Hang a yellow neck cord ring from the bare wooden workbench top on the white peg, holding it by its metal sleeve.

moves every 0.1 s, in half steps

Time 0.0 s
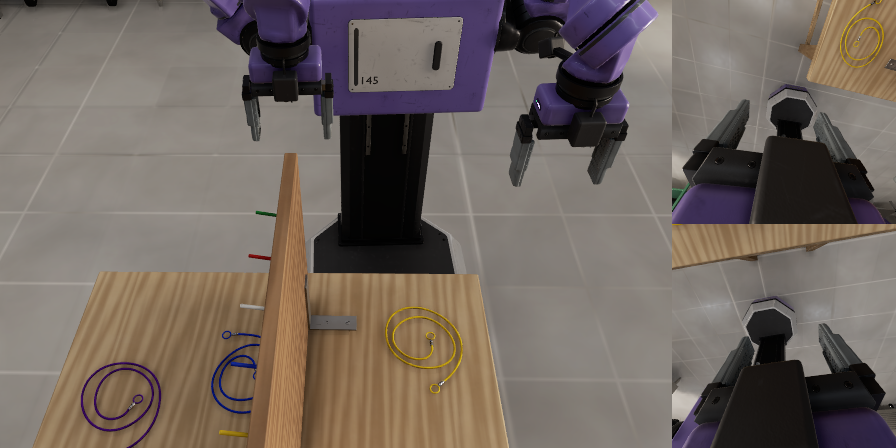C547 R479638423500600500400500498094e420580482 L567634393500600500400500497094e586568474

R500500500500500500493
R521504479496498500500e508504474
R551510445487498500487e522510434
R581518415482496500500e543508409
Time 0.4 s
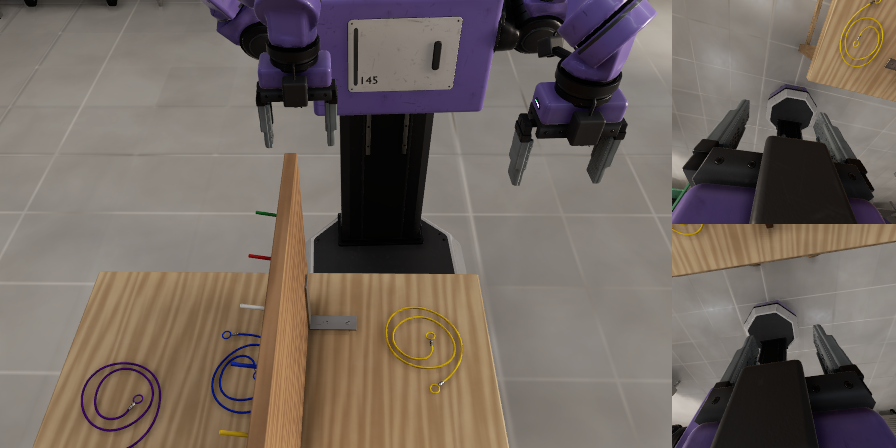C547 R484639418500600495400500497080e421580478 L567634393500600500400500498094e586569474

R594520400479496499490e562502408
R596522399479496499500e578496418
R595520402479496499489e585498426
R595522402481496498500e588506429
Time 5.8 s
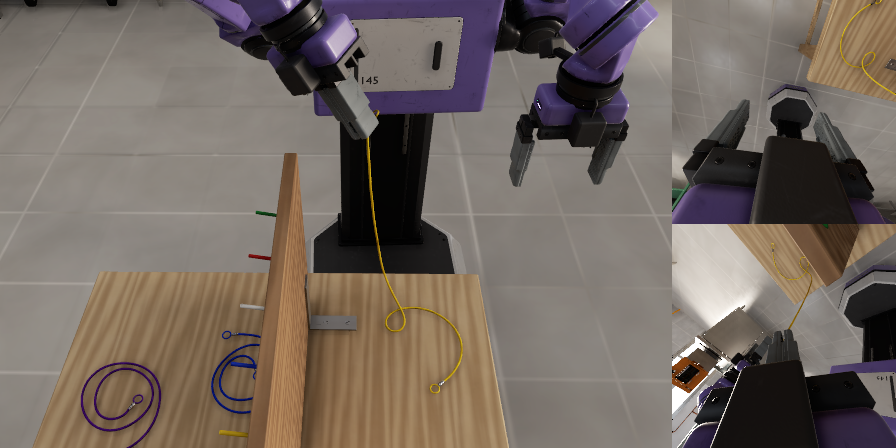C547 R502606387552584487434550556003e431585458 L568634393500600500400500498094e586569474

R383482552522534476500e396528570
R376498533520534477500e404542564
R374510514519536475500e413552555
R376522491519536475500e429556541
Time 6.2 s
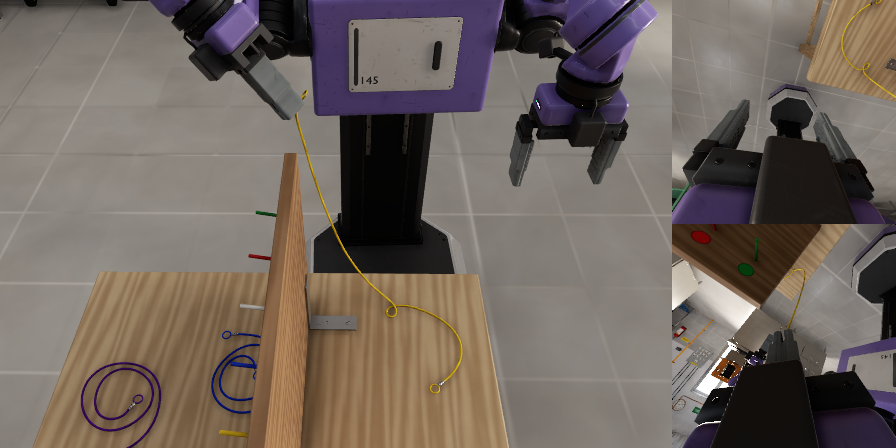C547 R481606392561577483456551574003e413591470 L567634393500600500400500498094e586569474

R383530467518536473500e444554527
R395536442516534473500e464548504
R411540421513534472500
R428542401513532472500
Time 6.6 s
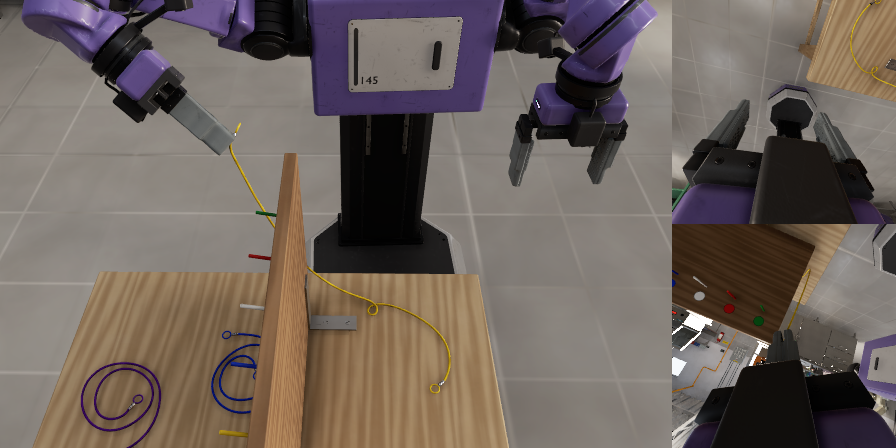C547 R462612382570567477482548586003e406600473 L567634393500600500400500497094e586569474

R446542386511532468500
R461542377509530467500
R476540372508530465500
R491540369505526464500
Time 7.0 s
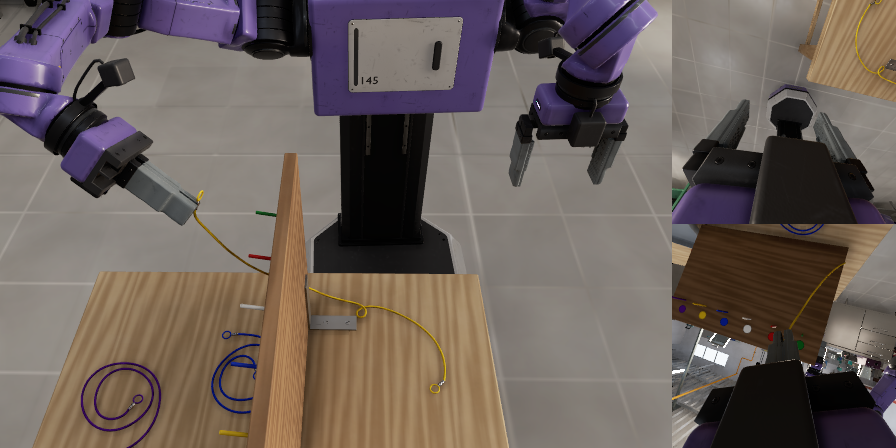C547 R455619360578554468507543590003e409604462 L567634393500600500400500498094e586569474

R507538370504522463500
R524536378502518462500
R536534390502514463500
R544528415500510467500
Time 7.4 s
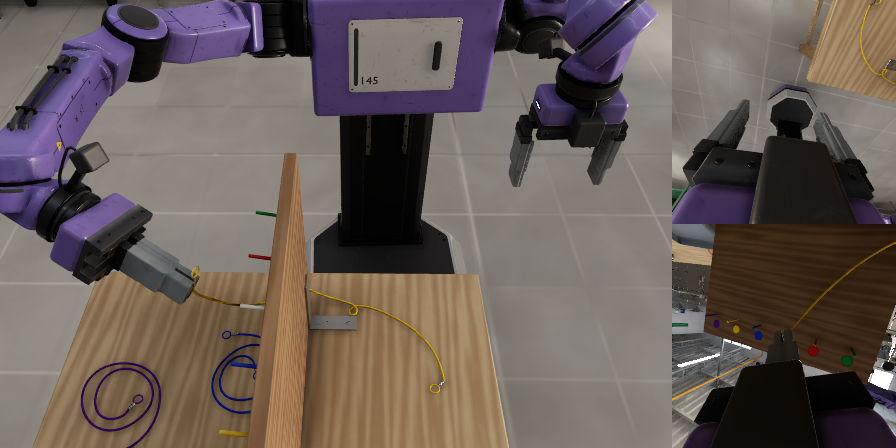C547 R459626339585536461525537589003e420612446 L567634393500600500400500498094e586569474

R546522438500508473500
R539514466499504480500
R529506482499502489500
hold
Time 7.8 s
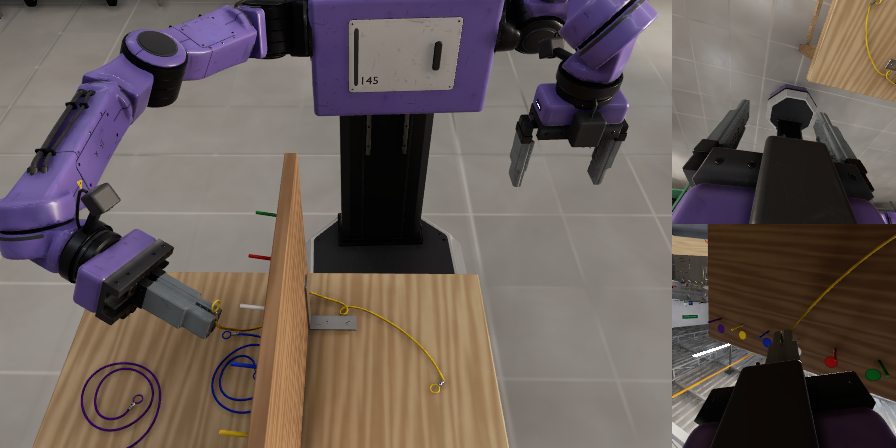C547 R465628333587527459531534589003e427619439 L567634393500600500400500498094e586569474

hold
R503500501
hold
hold
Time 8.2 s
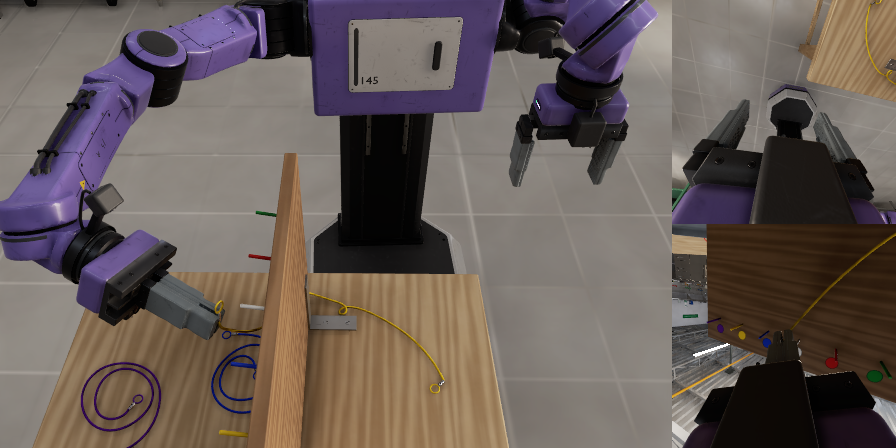C547 R465628333587527459531534589003e427619439 L567634393500600500400500498094e586569474

hold
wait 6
R512500501
R521502503
R529504504
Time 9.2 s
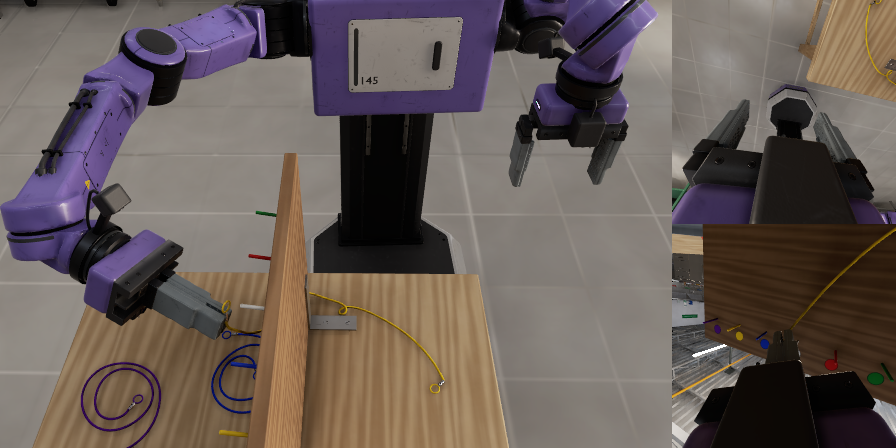C547 R468629333587527459531534589003e427618439 L567634393500600500400500498094e586569474

R529504504
R528506502
R525506501
R525506501
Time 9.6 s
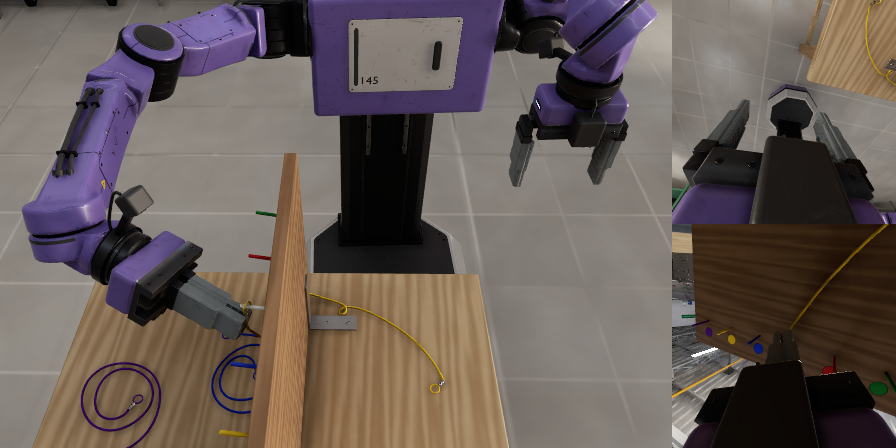C547 R473630333587527459531535589003e426617440 L567634393500600500400500498094e586569474

R522504500e496504502
R518504500
R512504501
hold
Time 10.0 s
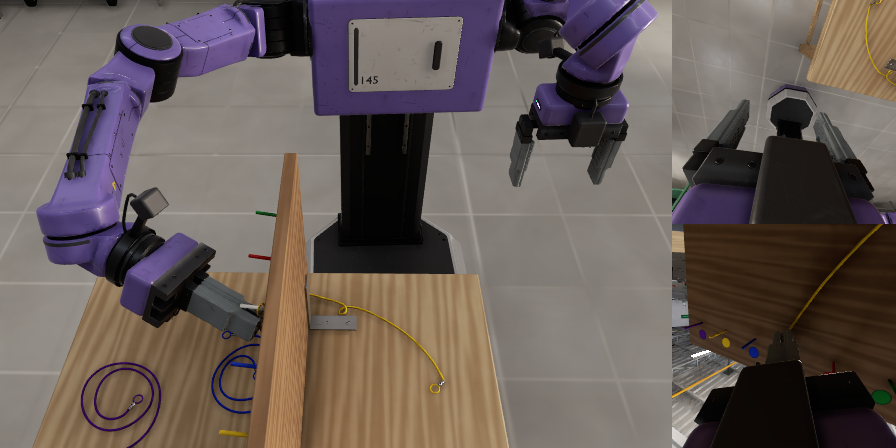C547 R476630333587527459531535589003e426617440 L567634393500600500400500497094e586568474

hold
hold
R500498500499500498522
hold
hold
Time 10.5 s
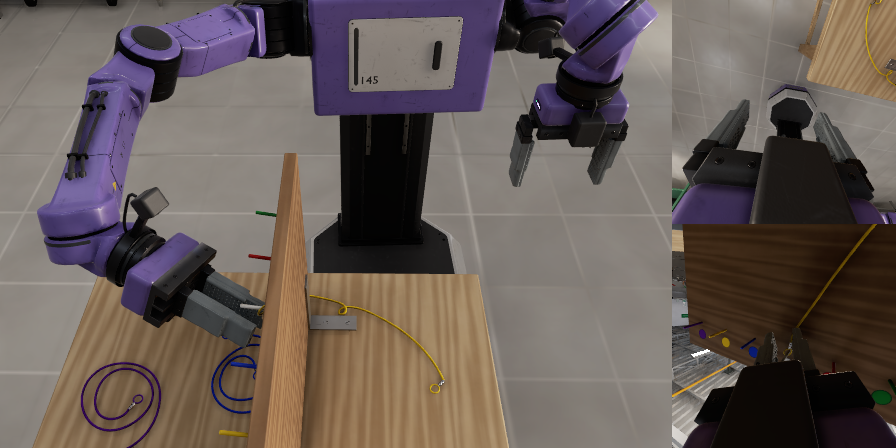C547 R476630333587526459531535588025e426618440 L567634393500600500400500498094e586568474

hold
R491498504
R473492513
R453484522
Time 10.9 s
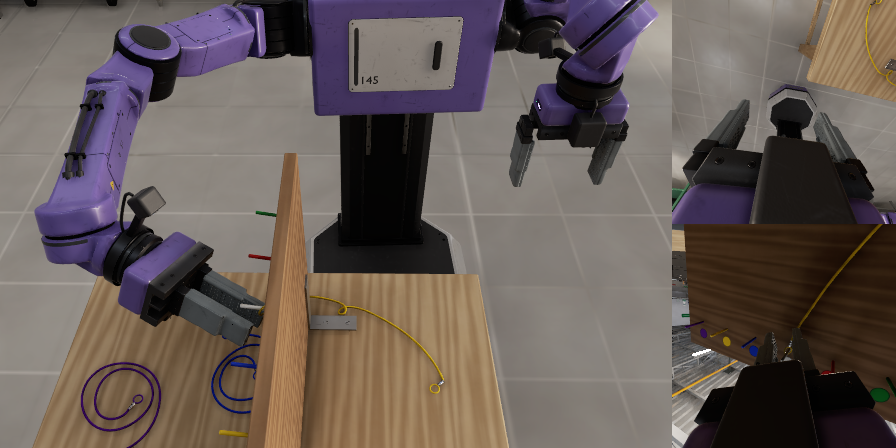C547 R474630334587526459531535588025e424617441 L568634393500600500400500497094e586568474

R435478531
R428476534
R430478534
R442482528
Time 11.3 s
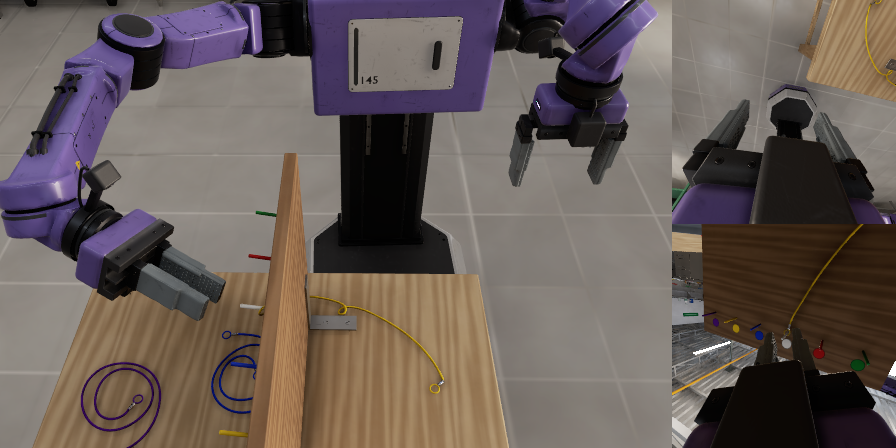C547 R462626340587526458532535588025e418616446 L567634393500600500400500498094e586568474

R458488520
R475492512
hold
R496498502
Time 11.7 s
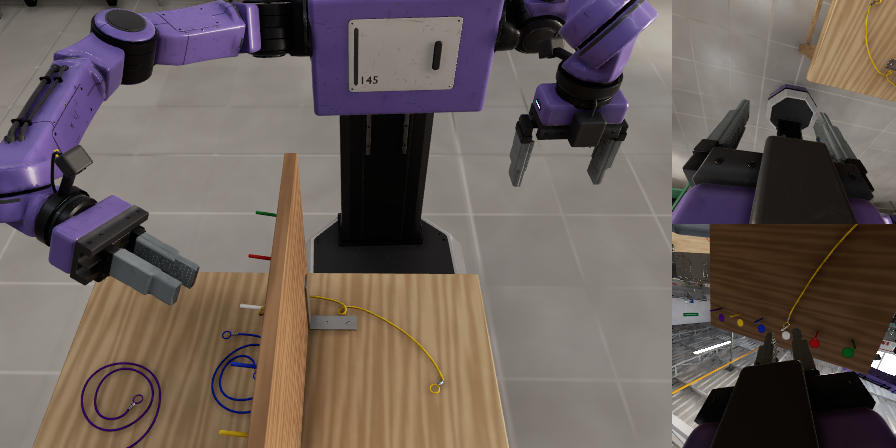C547 R456624343587526459532535588025e415616449 L567634393500600500400500498094e586568474

hold
hold
hold
hold
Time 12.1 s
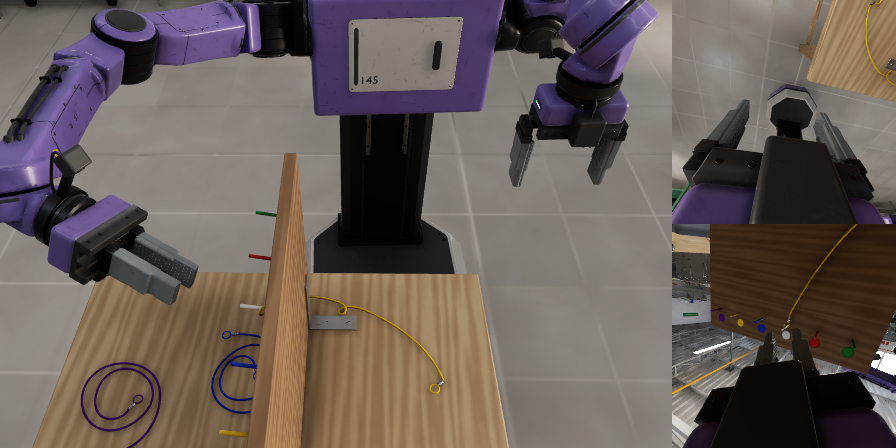C547 R456624343587526459531535588025e415616449 L567634393500600500400500497094e586568474

hold
hold
hold
hold
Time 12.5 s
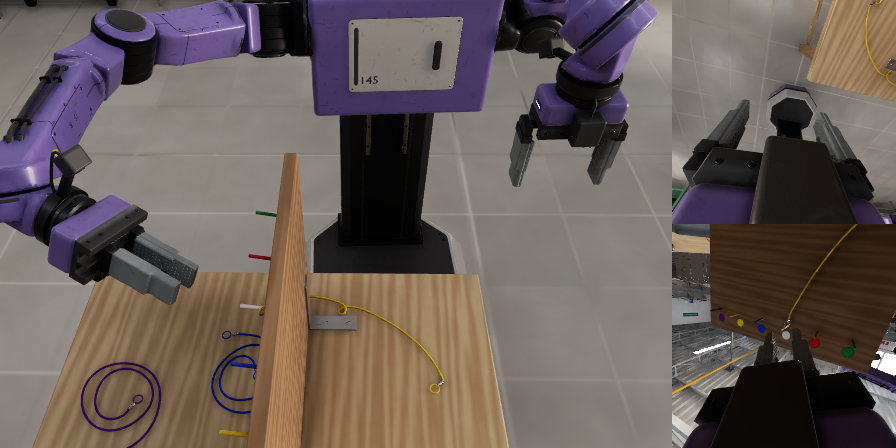C547 R456624343587526459531535588025e415616449 L567634393500600500400500498094e586568474

done
